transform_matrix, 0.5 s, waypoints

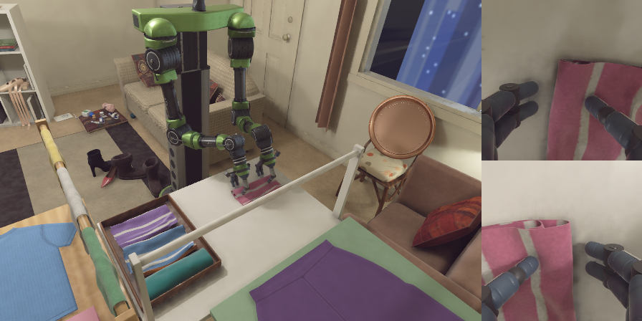R 527 -61 24, -5 0 -100, -100 4 5, 49, tips 0 -34 145, 12 32 147, -12 32 146. L 532 98 23, -4 1 -100, 100 1 -4, 48, tips 0 33 145, 12 -32 147, -12 -32 146. Base. Camera 1385 -756 1004, -63 51 -59, 60 80 5
right matrix: -0.043 -0.998 -0.049 0.527 -0.999 0.043 0.001 -0.061 0.001 0.049 -0.999 0.024; gripper: 0.049; thumb: 0.000 -0.034 0.145; index: 0.012 0.032 0.147; middle: -0.012 0.032 0.146
left matrix: -0.007 0.999 -0.044 0.532 1.000 0.007 0.005 0.098 0.006 -0.043 -0.999 0.023; gripper: 0.048; thumb: 0.000 0.033 0.145; index: 0.012 -0.032 0.147; middle: -0.012 -0.032 0.146
base: 0.000 0.000 0.000

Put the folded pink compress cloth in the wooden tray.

right matrix: -0.043 -0.998 -0.046 0.509 -0.999 0.043 0.001 -0.061 0.001 0.046 -0.999 0.018; thumb: 0.000 -0.034 0.146
left matrix: -0.007 0.999 -0.042 0.514 1.000 0.007 0.005 0.099 0.005 -0.042 -0.999 0.019; gripper: 0.049; index: 0.012 -0.033 0.147
